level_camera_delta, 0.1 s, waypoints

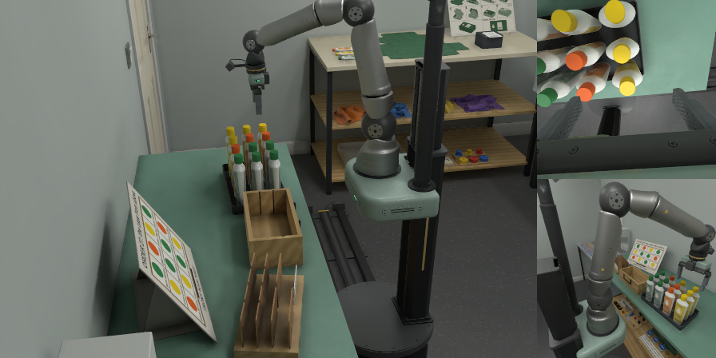R -70 760 1987, 0 100 0, -11 0 99, 110. Base. Camera 1032, -2 47 88, 100 4 0

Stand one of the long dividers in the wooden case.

R500500499500500500500 B500540501
